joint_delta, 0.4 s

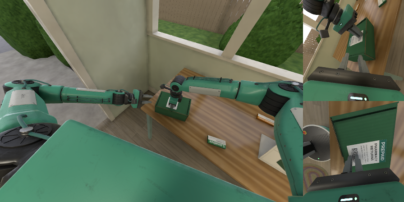R joints 86 11 -108 88 86 -72 -11, 559 32 100, 0 -1 -100, 100 -1 0, 10. L joints 56 69 -90 122 5 -6 -5, 522 184 151, 56 -73 -39, -57 0 -82, 30. Torso joints 682. Base. Camera 125 28 686, 57 21 -79, 35 -94 0

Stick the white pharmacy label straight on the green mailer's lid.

R545577516553530475464526 L501500499501500499500500 B500500500
